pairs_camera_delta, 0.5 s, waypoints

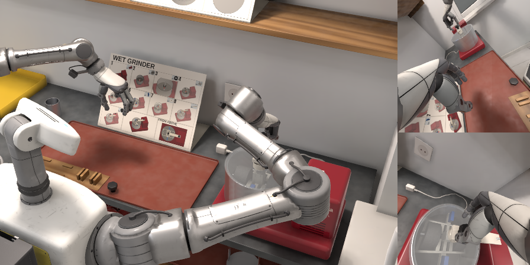R 191 40 1540, 1 83 55, 69 -40 60, 29, tips 13 17 135, 16 78 136, 7 47 80, -11 44 71. L -286 -82 1732, 0 81 59, -97 -15 20, 54, tips 13 -16 134, 26 -85 136, 7 -86 136, -11 -44 71. Base. Camera 1197, 1 -81 -59

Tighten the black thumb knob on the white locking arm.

R: position x=-19 y=+13 z=-19 rotation rx=+0.1 ry=+0.2 rz=+0.0 grip=-12 thumb thumb_x=+1 thumb_y=+8 thumb_z=-1 index index_x=+0 index_y=+0 index_z=+0 middle middle_x=+0 middle_y=+0 middle_z=+0 ring ring_x=+0 ring_y=-1 ring_z=+0 | L: position x=+1 y=+0 z=+0 rotation rx=+0.0 ry=+0.0 rz=+0.0 grip=+1 thumb thumb_x=+0 thumb_y=+0 thumb_z=+0 index index_x=+0 index_y=-1 index_z=+0 ring ring_x=+0 ring_y=+0 ring_z=+0 | base forward=+0 left=+0 turn_left=+0.0
